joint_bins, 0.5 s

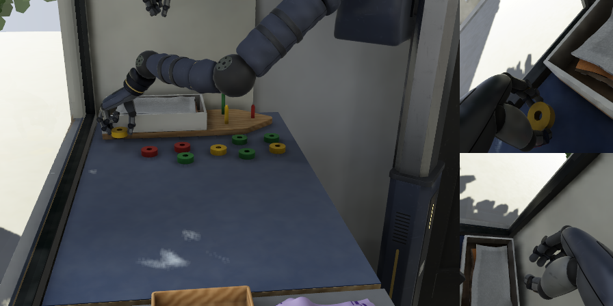R joints 93 -17 -84 49 57 -77 61, 623 196 1293, 0 0 -100, 99 13 0, 20, tips 15 29 124, 21 64 125, 4 65 125, -13 65 121, -28 66 109. L joints 29 40 -33 76 23 -58 46, 616 393 994, 0 0 -100, -92 -39 0, 40, tips 16 -18 125, 24 -73 126, 6 -73 126, -10 -41 64, -21 -39 57. Torso joints 939. Base. Camera -416 1414 1544, 50 -77 -40, -84 -55 1

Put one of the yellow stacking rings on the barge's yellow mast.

129 128 129 127 129 127 127 53 128 128 128 128 128 128 128 128 128 128 128 128 128 128 128 116 139 128 185 118 88 159 101 128 128 128 128 128 128 128 128 128 128 128 129 128 128 129 125 128 128 128
